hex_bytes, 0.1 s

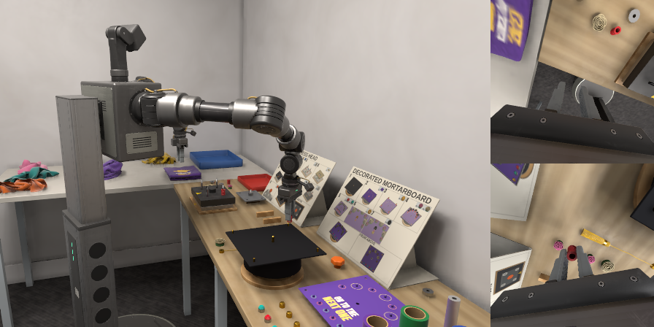R 173 518 1324, 1 100 0, -53 0 -85, 18. L -338 443 1936, 0 100 0, 48 0 -88, 28. Base. Camera 611, 0 23 97, 100 -1 0

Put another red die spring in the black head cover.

6A57C17A8800800800EDE800800800800800800BF7800800800
